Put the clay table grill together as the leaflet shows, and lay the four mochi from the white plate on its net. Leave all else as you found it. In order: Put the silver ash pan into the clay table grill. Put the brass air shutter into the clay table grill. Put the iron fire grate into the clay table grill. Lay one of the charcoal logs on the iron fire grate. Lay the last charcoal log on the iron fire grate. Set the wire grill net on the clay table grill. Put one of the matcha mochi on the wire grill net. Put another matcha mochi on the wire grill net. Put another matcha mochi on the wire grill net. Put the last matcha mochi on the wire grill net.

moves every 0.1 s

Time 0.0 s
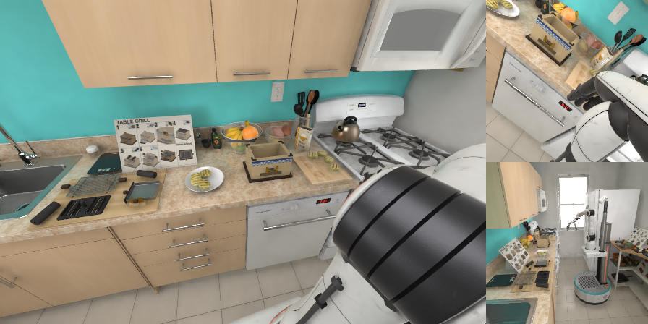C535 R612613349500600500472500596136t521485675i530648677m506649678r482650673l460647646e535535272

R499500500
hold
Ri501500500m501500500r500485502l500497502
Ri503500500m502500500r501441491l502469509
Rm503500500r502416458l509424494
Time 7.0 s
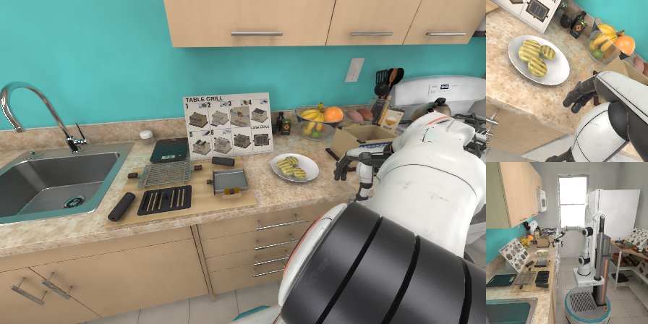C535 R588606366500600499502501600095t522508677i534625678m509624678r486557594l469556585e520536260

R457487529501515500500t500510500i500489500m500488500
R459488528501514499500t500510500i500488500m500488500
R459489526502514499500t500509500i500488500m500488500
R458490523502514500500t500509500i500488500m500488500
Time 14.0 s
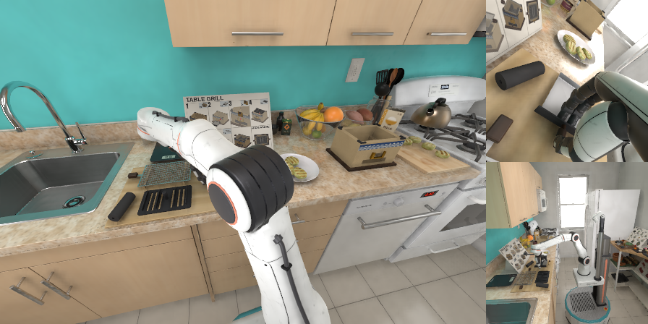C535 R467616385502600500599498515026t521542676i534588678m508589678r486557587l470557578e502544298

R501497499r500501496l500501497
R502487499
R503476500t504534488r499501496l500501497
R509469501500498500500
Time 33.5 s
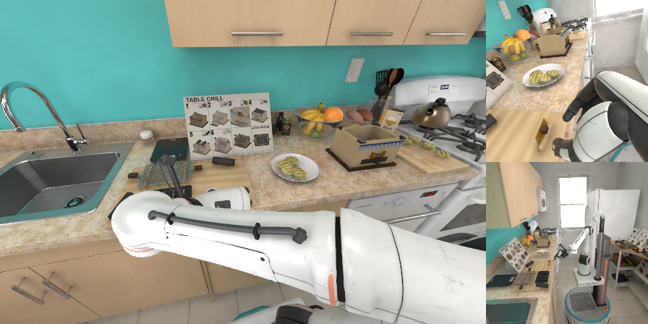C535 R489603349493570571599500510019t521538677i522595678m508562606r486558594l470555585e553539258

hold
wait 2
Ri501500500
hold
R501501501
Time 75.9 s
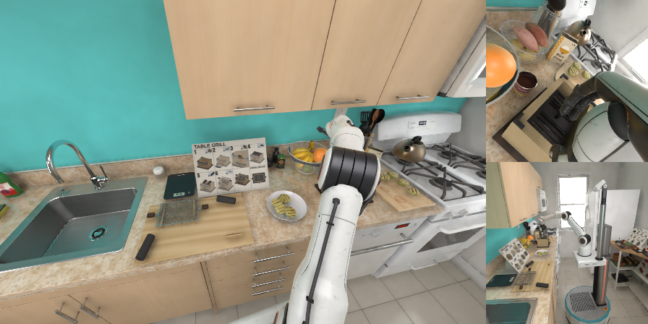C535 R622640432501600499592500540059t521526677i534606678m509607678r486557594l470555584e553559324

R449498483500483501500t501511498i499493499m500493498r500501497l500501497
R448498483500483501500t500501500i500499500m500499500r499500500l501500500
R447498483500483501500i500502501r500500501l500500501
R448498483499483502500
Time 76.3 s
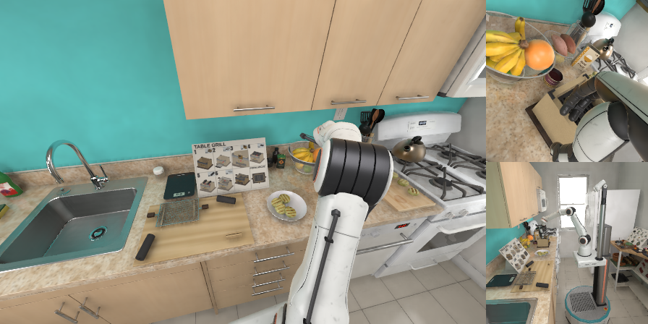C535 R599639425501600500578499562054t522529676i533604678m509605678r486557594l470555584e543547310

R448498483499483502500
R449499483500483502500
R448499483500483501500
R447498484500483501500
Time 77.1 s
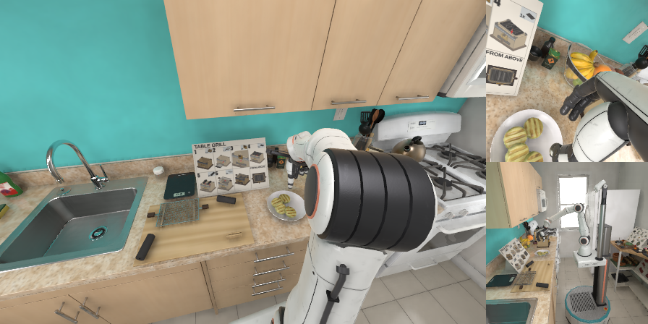C535 R554639411502600500536500593056t521528677i533605678m509605678r486557594l470556585e531537286

R448498484500483502500
R448499484499483502500
R448499485499482502500
R447499485499482502500
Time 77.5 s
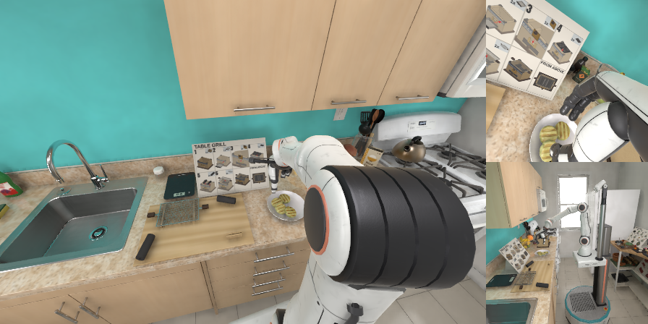C535 R532639404502600500511500599056t521528677i533605678m509605678r486557594l470556585e528535277

R447499485499483502500
R448499485500483502500
R448499485500482502500
R447498484499482502500
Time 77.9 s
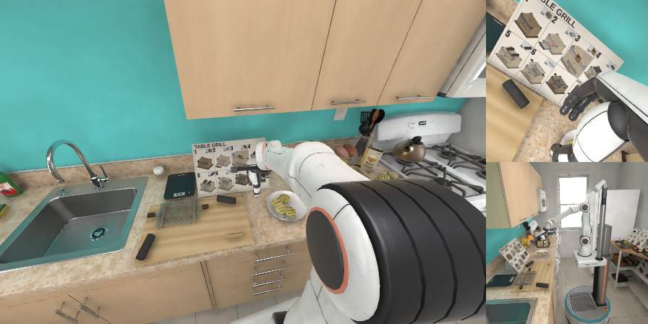C535 R512639398502600501488500599056t521528677i533605678m509605678r486557594l470556585e528535271

R447499484499483502500
R448500485499483502500
R448500485499483502500
R448502485499482503500
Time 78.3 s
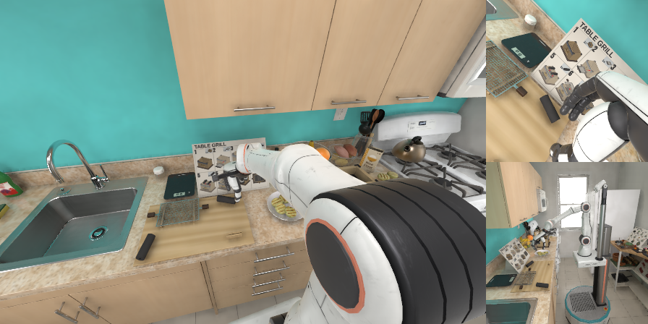C535 R489639391502600500463501593056t521528677i533605678m509605678r486557594l470556585e528535270

R447504485499482503500
R448506485500482502500
R448508485500483502500
R449510485499483502500
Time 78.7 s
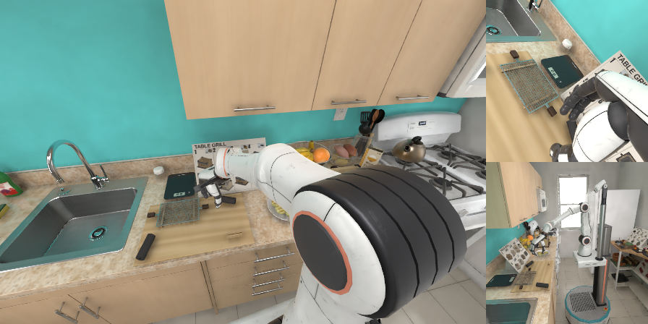C535 R467642384502600501439501580056t521528677i533605678m509605678r486557594l470556585e526535275

R449512485499482502500
R449513486500482503500
R449514485500483503500
R449514485499483502500
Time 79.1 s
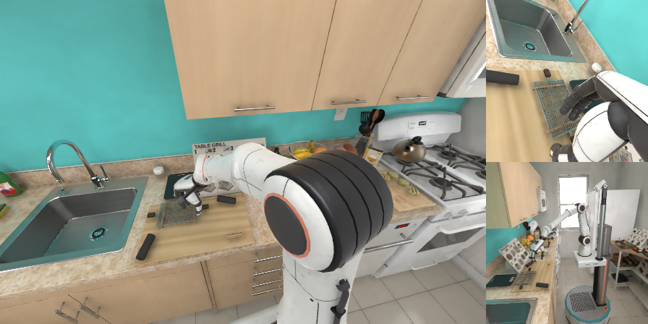C535 R445648377501600501421501561056t521528677i533605678m509605678r486557594l470556585e520536283

R450514485499483502500
R450514486499483502500
R450514485500483502500
R449514485500483503500
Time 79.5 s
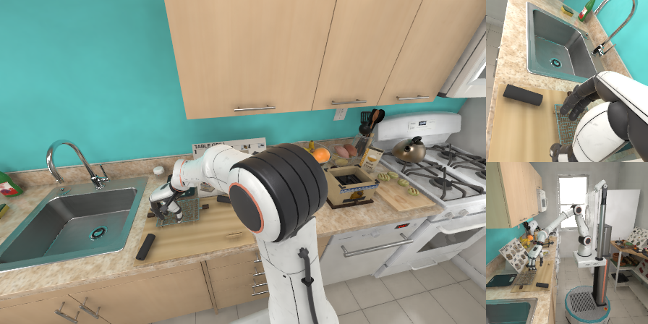C535 R420656370502600500406502535056t521528677i533605678m509605678r486557594l470556585e510540292

R450514485499483503500
R451514486499483502500
R452514486500483502500
R462511488500487503500
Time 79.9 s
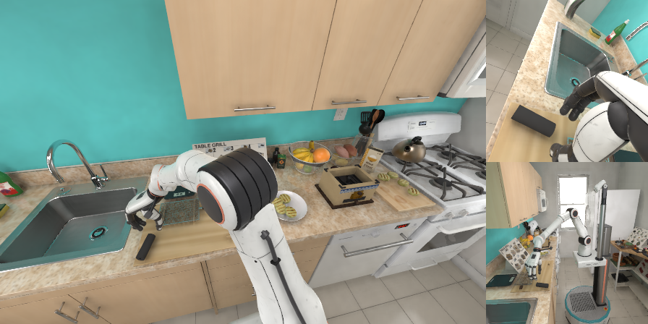C535 R400662364502600500401502510056t521528677i533605678m509605678r486557594l470556585e497547301

R472507491499491503500
R485502496499495502500
R495500499
hold
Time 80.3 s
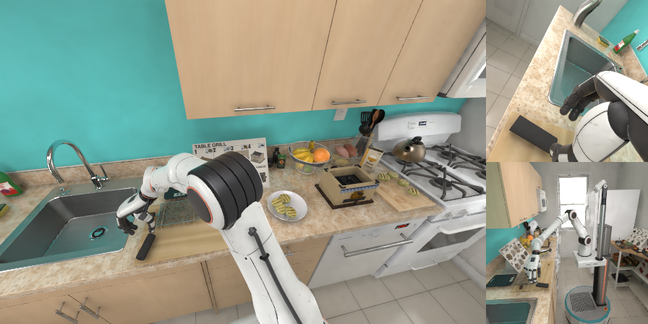C535 R394664362501600499400501504056t521528677i533605678m509605678r486557594l470556585e492551303

R501499500
hold
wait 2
R502499500
hold
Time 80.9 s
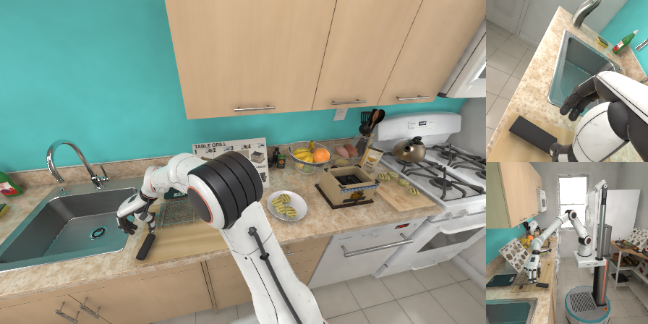C535 R394664362500600499400500504056t521528677i533605678m509605678r486557594l470556585e492551304

R502499500
hold
hold
R505509495501500500500t500505500i500495500m500496500
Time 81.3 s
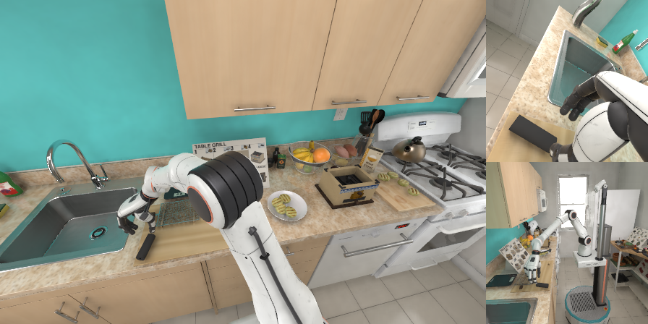C535 R394664362500600500400500504056t521528677i533605678m509605678r486557594l470556585e492551304

R509519491501501500500t500504500i500497500m500498500r500500499l501500499
R508525492t500510499i500494499m500495499r500501497l501500497
R505523496t499500500i500498500m500499500r499500500l501500500
R503522498t500506499i500495499m500496499r500500499l500500499
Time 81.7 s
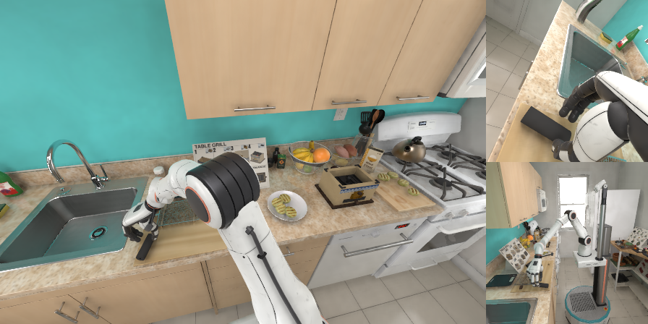C535 R396675360500600500400500505044t521534676i533599678m509601677r486557593l470556584e491552304

R502518499t500498500i500501500m500499500r500500502l500500502
R502510499r500500501l500500501
Rt500497501m500501501
R501499499
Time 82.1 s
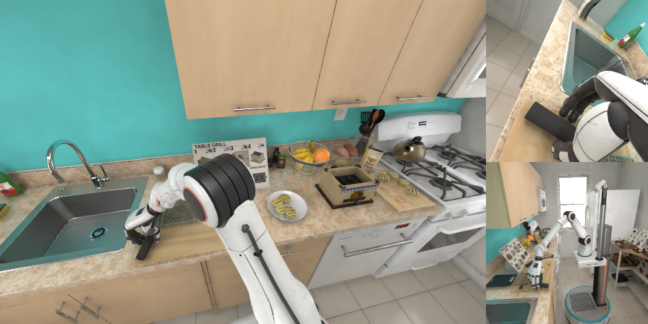C535 R397679360500600500400500505046t521533677i533600678m509600678r486557594l470556585e489553306

Rt500501500i500498500m500498500
Rt500506500i500496500m500495500
Rm500495500
Ri500496500m500495500
Rt500504500i500496500m500495500
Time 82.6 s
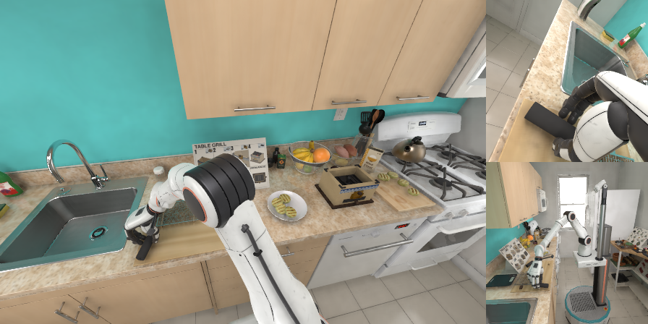C535 R397679360500600500400500505036t521538677i533596678m509595678r486557594l470556585e489553306

Rt500504500i500496500m500495500
Rt500499500i500496500m500495500
Rt500499500i500496500m500500499
Rt500505499i500499500m500498499
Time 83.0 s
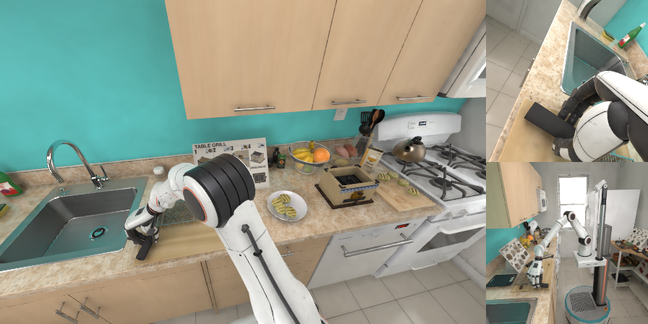C535 R397679360500600500400500505033t521537677i534591678m509591678r486557594l470556585e489553306

Rt501514497i500498499m500496498r500500497l500500497
Rt501521495i499495498m500491497r500500496l501500496
Rt502521494i499492497m500490496r500500496l501501496
Ri499491497m499489496r500500496l501501496
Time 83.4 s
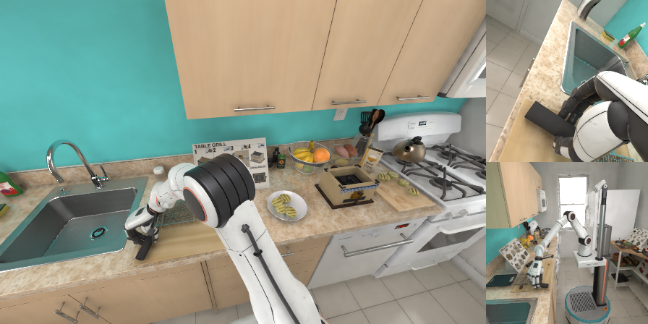C535 R397679360500600500400500505029t522541676i534592678m509592678r486557591l470556582e489553306

Rt501519495i499491498r500500496l501501496
Rr500501496
Rr500501496l500501497
Rr500501496l500501497
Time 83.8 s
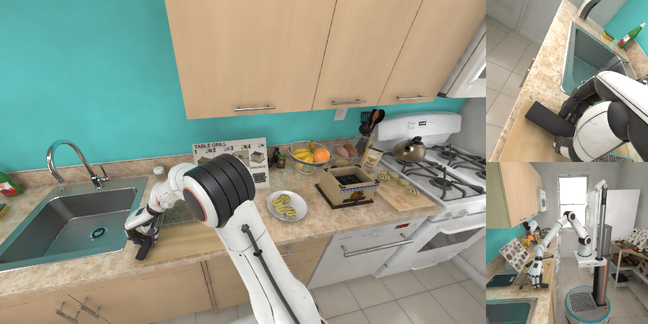C535 R397679360500600500400500505029t522541676i534592678m509591678r486558585l470557577e489553306

R502497499
R502487500r499501497l500501497
R503475500500501501500
R510469502500503501500r499502498l500501498
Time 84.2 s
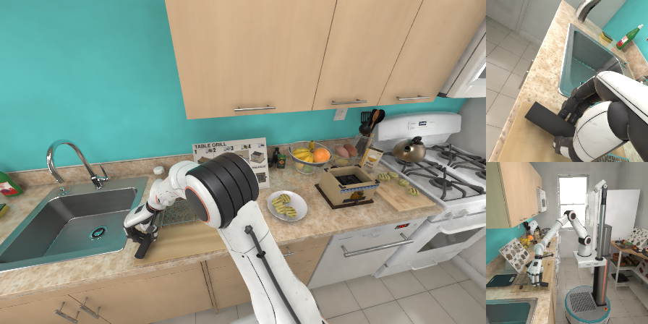C535 R397674360499600500400499506029t522541676i534592678m509591678r486558581l469559573e492551304

R519470504500507500500
R532473509500511499500
R543478512499515499500r500502498
R548481513499517499500
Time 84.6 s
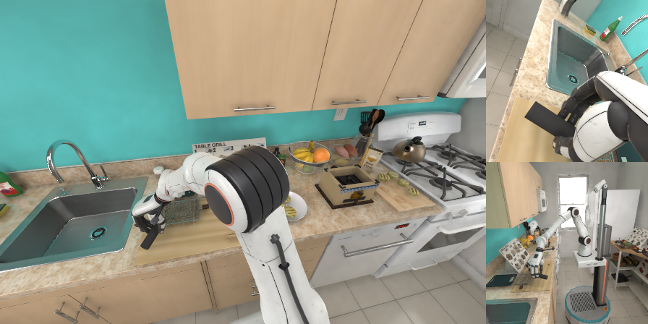C535 R410663364499600500402499522029t522541676i534592678m509591678r486560580l469559572e502544297

R549481513500517499500
R548481513500517498500
R549482513499517498500
R549482513499517498500
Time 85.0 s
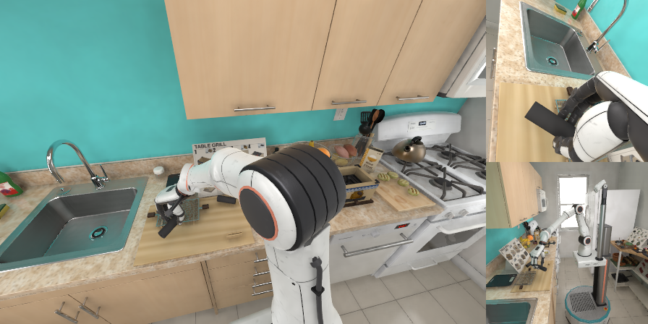C535 R430655369499600499411500547029t522541676i534592678m509591678r486561579l469559572e514538288

R549482514499517498500
R549482514500517498500
R549482514500517498500
R549482513499517498500
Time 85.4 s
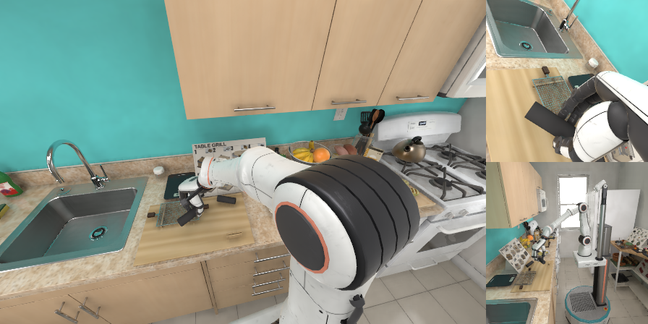C535 R451648376499600499427500568029t522541676i534592678m509591678r486561579l469559572e523535278

R550483514499517498500
R550485514499517497500
R551487514499518497500
R551490515499518498500
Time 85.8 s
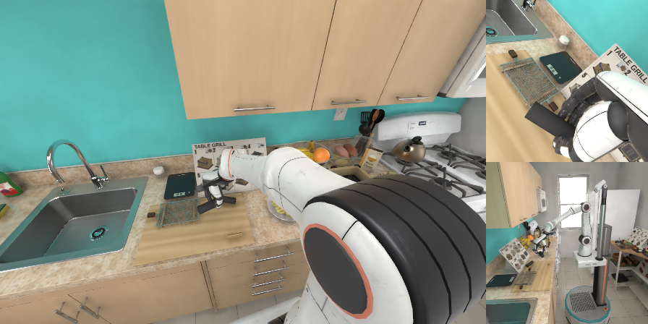C535 R470642381499600497444502583029t522541676i534592678m509591678r486561579l469559572e528535270

R551493515500517498500
R552495515500517498500
R552497515499517498500
R552498515499517498500
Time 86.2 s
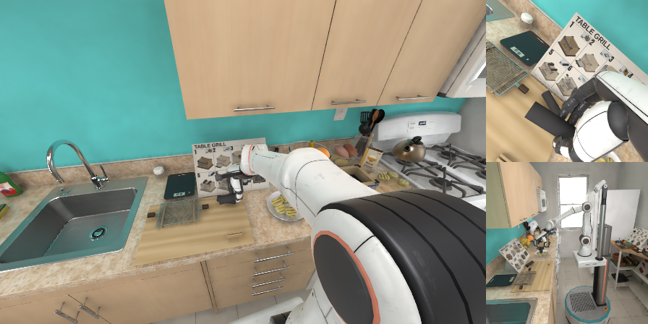C535 R492639387498600496468503595029t522541676i534592678m509591678r486561579l469559572e528535267

R553499515499518499500
R552499514500518499500
R552500515500517498500
R552500515499517498500
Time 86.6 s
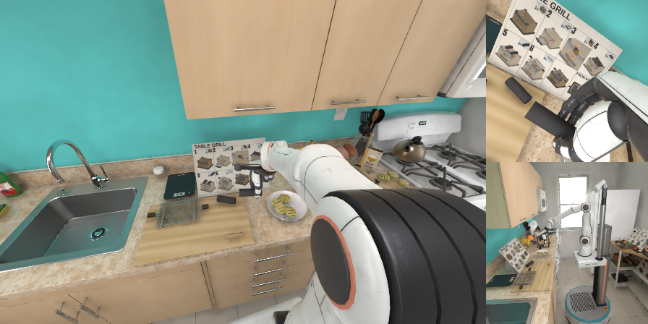C535 R514639394496600496494504600029t522541676i534592678m509591678r486561579l469559572e528535269

R552500515499517499500
R552500515500518498500
R552500515500518498500
R552500514499517498500
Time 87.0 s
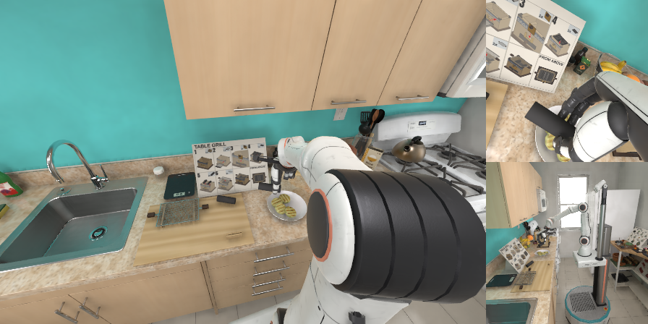C535 R539639401495600495523506597029t522541676i534592678m509591678r486561579l469559572e529535276

R553499514499517499500
R552499515500518499500
R551500515500518498500
R552500514499517498500
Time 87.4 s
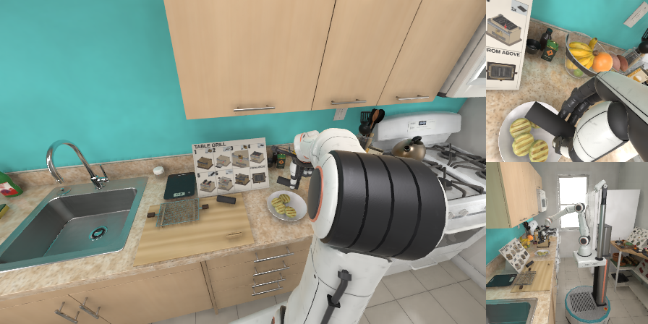C535 R558639406493600495545508589029t522541676i534592678m508591678r486561579l469559572e532537285

R552500514499517499500
R551500514500518499500
R551500515500518498500
R551500514500517498500t500519495
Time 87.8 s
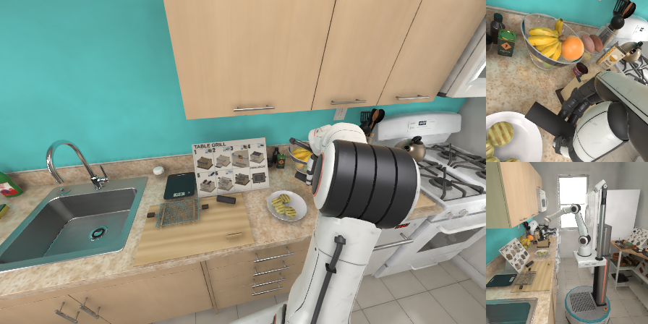C535 R583639414491600496569509572029t522541676i534592678m508591678r486561579l469559572e538540297

R552501514500517499500
R552503514499517499500
R551504515499518499500
R551505514500518499500
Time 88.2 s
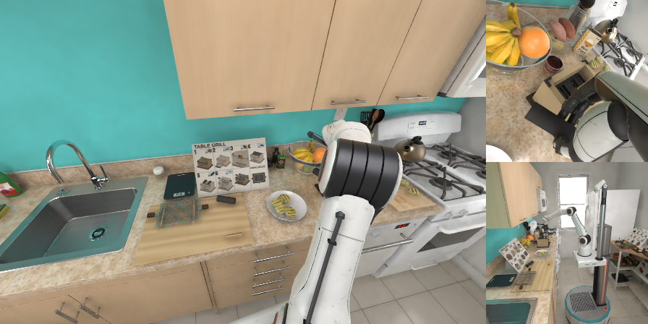C535 R605640420489599497585511551029t521541677i534591678m508591678r486561579l469559572e546547310

R550505513500517498500
R549506513500517498500
R545507513500516499500
R535506510500512499500
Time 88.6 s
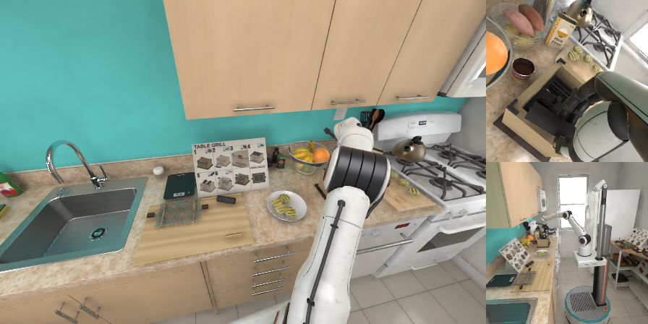C535 R626643426488599499595511528029t521541677i534591678m508591678r486561579l469559572e556559322

R525504506501509499500
R512501502
hold
R499499500500500499500
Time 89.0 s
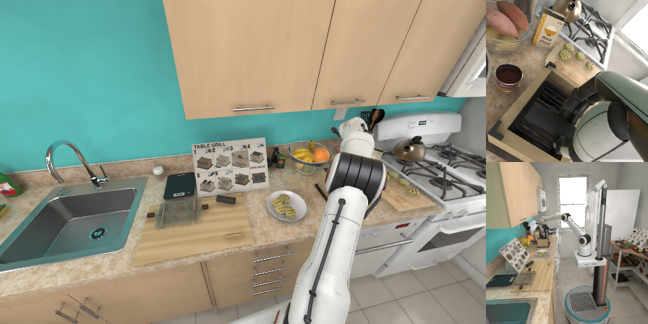C535 R633645428489599500597511520029t521541677i534591678m508591678r486561579l469559572e559565326

hold
hold
hold
hold
R498498498
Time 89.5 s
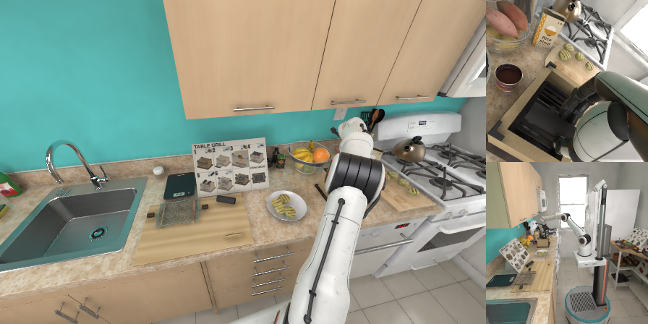C535 R633645428489599500597511520029t521541677i534591678m508591678r486561579l469559572e559565327

hold
hold
R499498498
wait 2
R500509499501501500500
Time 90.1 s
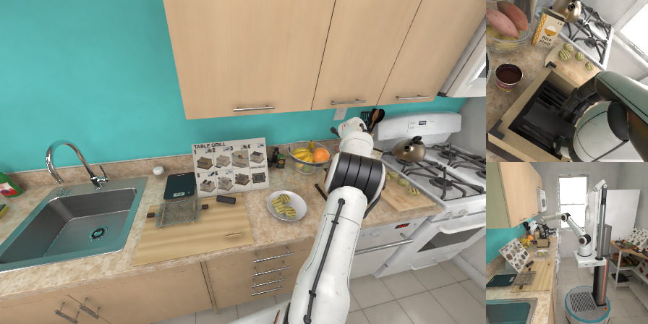C535 R633645428489599500597511520029t521541677i534591678m508591678r486561579l469559572e559564326

R500520498501502500500
R500526498
R499522499
R499517499
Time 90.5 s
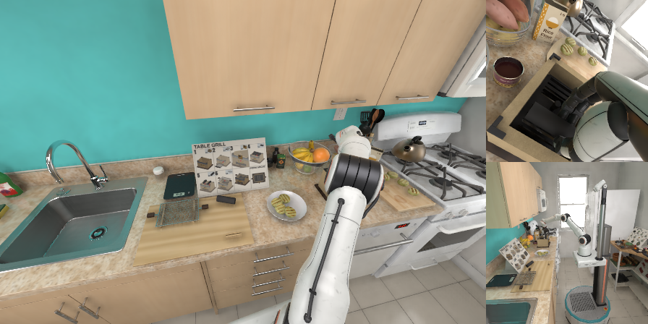C535 R633655428489599500598511519029t521541677i534591678m508591678r486561579l469559572e560566328

R499511499
R499505499
hold
hold
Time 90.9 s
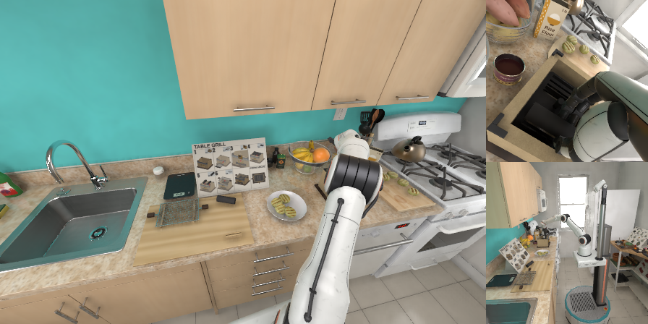C535 R633658428489599501598510519029t521541677i534591678m508591677r486561579l469559572e560567328

Rt500510498i499495499m500495499
Rt500501500i500501500m500500501
Rt500499500m500501500
Rt500498500i500502500m500501499
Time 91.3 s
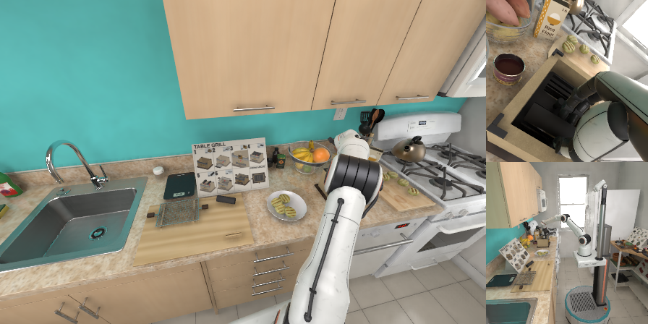C535 R633658428489599501598511519031t521541677i534593678m508593679r486561579l469559572e560567328

Ri500502500m500501499
Rt500497500
hold
Rt500496500
Rt500495500
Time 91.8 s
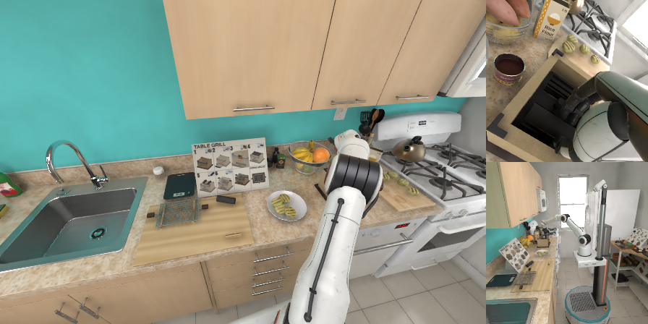C535 R633658428489599501598511519031t521541676i533594678m508594677r486561579l469559572e560567328

Rt500494501
hold
Rt500493501i500501500r501500500l499500500
hold
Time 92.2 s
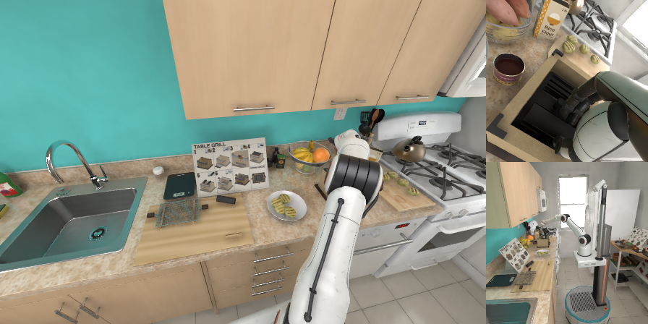C535 R633658428489599501598511519032t521540676i533594678m508594677r486561579l468559572e560567328

R498493498t499493501i501501500
R500481498t499492501i501501500r499500500l501500500
R501469499l501500500
R502463499t500497500i500499500
